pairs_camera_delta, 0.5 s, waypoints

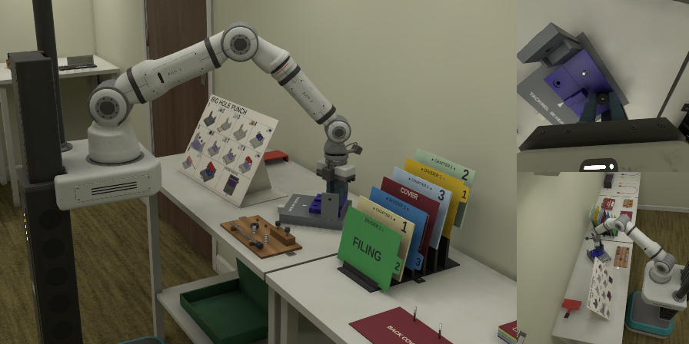R 227 87 2050, 0 94 34, 70 24 -67, 22. Base. Camera 850, 0 -94 -34

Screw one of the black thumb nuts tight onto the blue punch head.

position x=+0 y=+2 z=+0 rotation rx=+0.0 ry=+0.5 rz=+0.2 grip=+15 | base forward=+0 left=+0 turn_left=+0.0
